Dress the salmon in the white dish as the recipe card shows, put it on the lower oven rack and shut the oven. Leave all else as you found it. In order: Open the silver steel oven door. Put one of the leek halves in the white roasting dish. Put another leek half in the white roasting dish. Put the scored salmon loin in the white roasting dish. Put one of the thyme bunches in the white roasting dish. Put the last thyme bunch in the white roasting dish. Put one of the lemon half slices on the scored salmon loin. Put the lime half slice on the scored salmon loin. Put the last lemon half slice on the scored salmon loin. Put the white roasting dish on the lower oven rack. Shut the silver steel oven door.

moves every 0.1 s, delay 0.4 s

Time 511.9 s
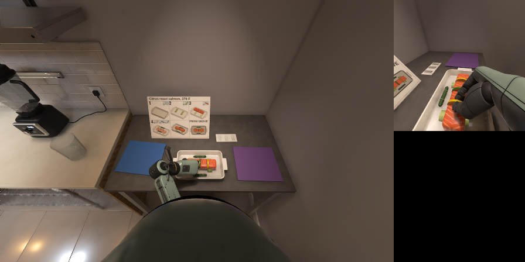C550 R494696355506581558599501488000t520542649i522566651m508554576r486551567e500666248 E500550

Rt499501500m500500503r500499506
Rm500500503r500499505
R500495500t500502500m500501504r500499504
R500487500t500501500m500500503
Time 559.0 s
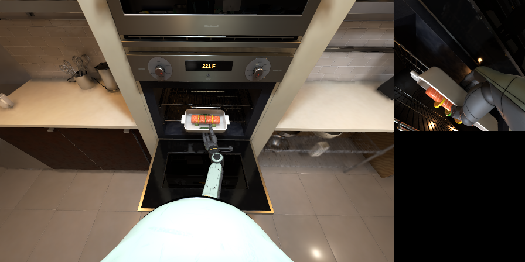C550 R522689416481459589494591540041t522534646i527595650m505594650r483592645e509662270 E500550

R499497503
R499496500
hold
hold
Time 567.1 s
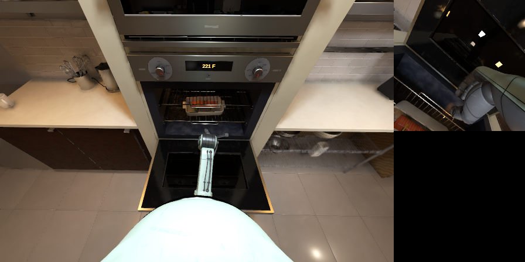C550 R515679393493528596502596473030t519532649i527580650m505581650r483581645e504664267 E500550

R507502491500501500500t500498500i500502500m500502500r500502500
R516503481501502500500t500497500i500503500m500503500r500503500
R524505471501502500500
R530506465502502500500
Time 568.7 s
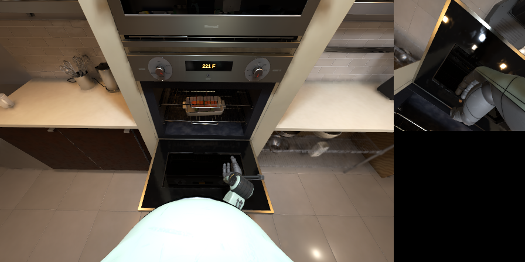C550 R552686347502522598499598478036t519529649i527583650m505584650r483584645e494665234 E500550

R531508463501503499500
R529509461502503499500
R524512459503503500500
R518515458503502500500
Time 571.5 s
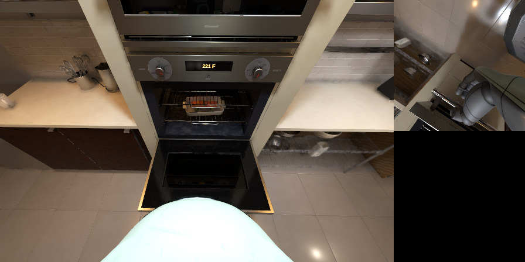C550 R583745279512469594504595531036t519529649i527583650m505584650r483584645e526663234 E500550

R500501512
R499502525
R498501533
R498500536
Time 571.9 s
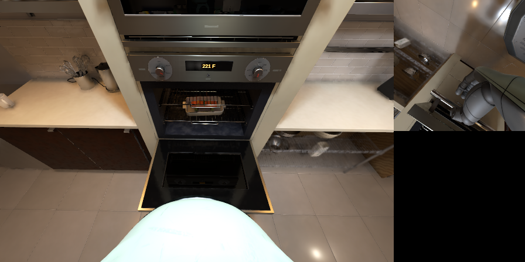C550 R583746279512469594504595530036t519529649i527583650m505584650r483584645e527662234 E500550

R500497533
R502493527
R502488519
R501482513
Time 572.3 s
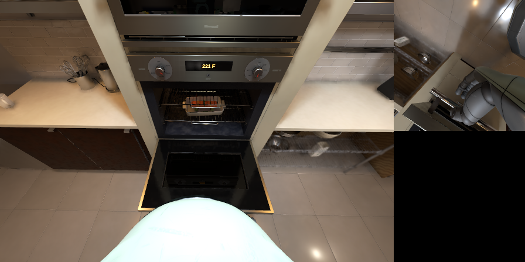C550 R582746289511469595504595530036t519529649i527583650m505584650r483584645e524663238 E500550

R500476508
R500471504500500500500
R501464505499500500500t499489501
R501459506t500487501
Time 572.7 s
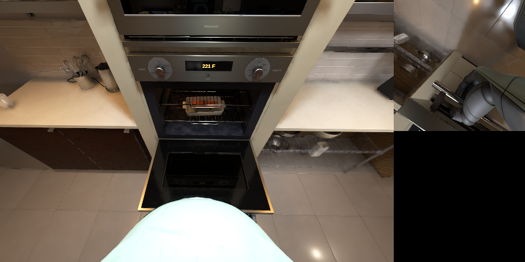C550 R583743301511470595504595530036t519529649i527583650m505584650r483584645e517665243 E500550

R501456508499500499500t500484502
R501452510498500499500t500482502
R502448513498500500500t499480503
R502445516498500500500t499479503
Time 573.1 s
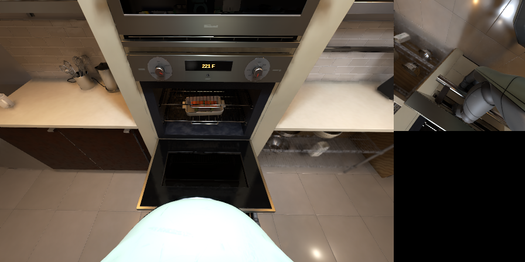C550 R582733303512471595503596529027t520539647i527585650m505584650r483584645e504666244 E500550

R502444518498500499500t499478503
R502443521t499475503
R502444524499499499500t499472503
R503445526499499499500t499470503
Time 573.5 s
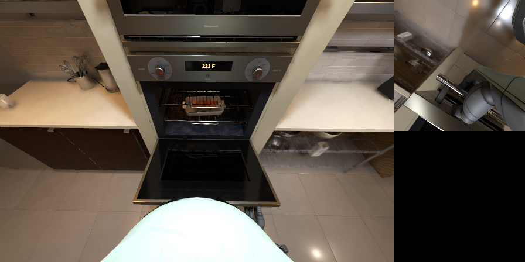C550 R583714306512473596503596527027t520537647i527584650m505584650r483584645e492666244 E500550

R502445528499500499500t499469503
R502446529499500499500t500468503
R502446531t499465503
R503447534500500499500t499464502
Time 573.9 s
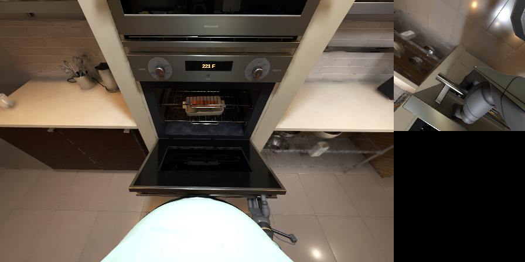C550 R583692314512476596502597524027t520538647i527584650m505584650r483584645e486665242 E500550

R503450537499499499500t499464502
R502452539499499499500t498466501
R502454541
R501456543499500499500
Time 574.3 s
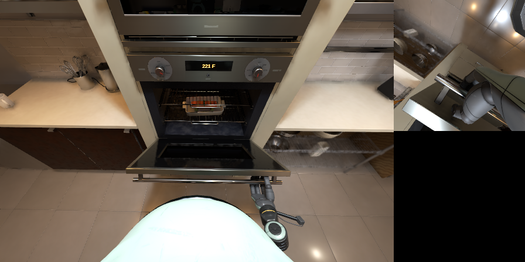C550 R583671326512479597502598521029t520536647i527584650m505584650r483584645e490665240 E500550

R501458545498499499500t497478499
R501461547498499500500t497483499
R501463549t497487499
R501467548498500499500t497492500
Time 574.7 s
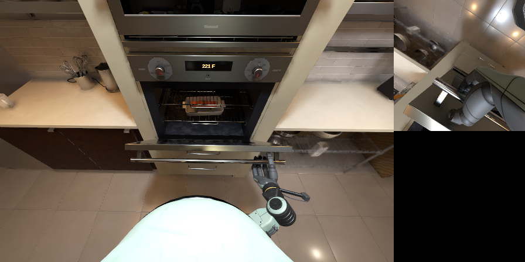C550 R584653341512481597502598519043t521522650i527584650m505584650r483584645e501666244 E500550

R501471547497500499500t498495500
R501475546497499500500t498498500
R501477545t498500500
R500481542498500500500t499501500
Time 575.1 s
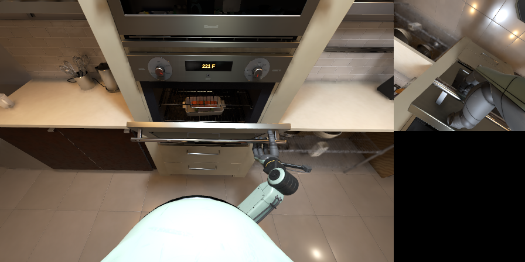C550 R584637360512483598501599517051t519514649i527584650m505584650r483584645e516665256 E500550

R500484538t499502501
R500487534498500500500t500503501
R500490530497500500500t500503500
R500492527t500503500
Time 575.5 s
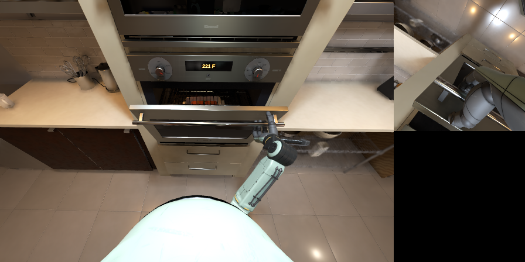C550 R585627378512486598501599514047t518518649i527584650m505584650r483584645e527659271 E500550

R501494525t500503499
R500495523498500500500
R500496522t500502499
R501497520t500502500
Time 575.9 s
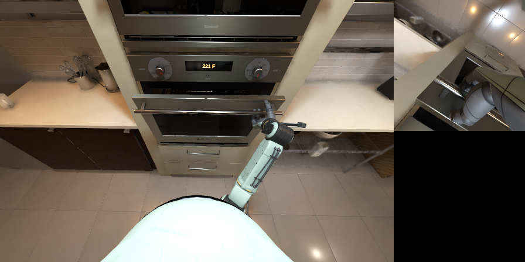C550 R585621392512487598501599512041t519523650i527584650m505584650r483584645e532654282 E500550

R501498518t500503500
R501497516499500500500t500502500m500501501
R500498514
R501498512
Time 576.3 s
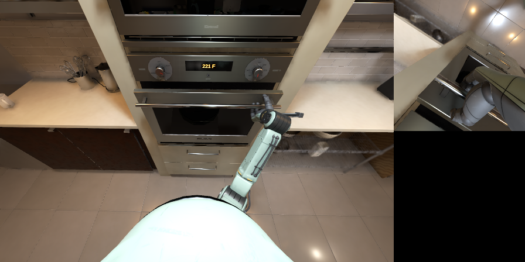C550 R585619401512489599501599511039t519526649i527584650m505583649r483584645e534650289 E500550

R501498512499500500500
R500498508
R500499503
hold
